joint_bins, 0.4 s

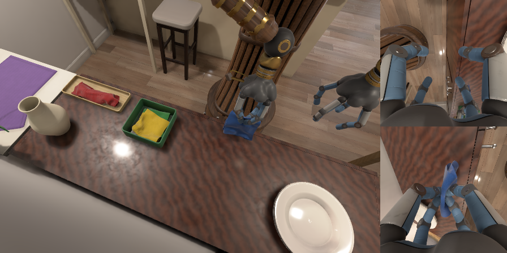R joints 24 103 -118 122 57 -66 -24, 630 -28 144, 44 -1 -90, -62 72 -31, 7, tips 0 -13 176, 14 1 175, 1 13 176, -14 -1 175. L joints 64 106 -112 135 84 -59 -66, 498 270 166, 5 -5 -100, 72 69 0, 99, tips 0 59 179, 59 0 179, 0 -59 179, -59 0 179. Torso joints 354. Base. Camera 1036 -112 745, -44 -15 -88, -35 93 2

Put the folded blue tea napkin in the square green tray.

146 137 135 113 163 146 84 0 128 128 128 128 128 128 128 128 128 128 128 128 128 128 128 128 128 128 128 129 128 128 128 128 128 128 128 128 128 128 128 128 128 128 128 128
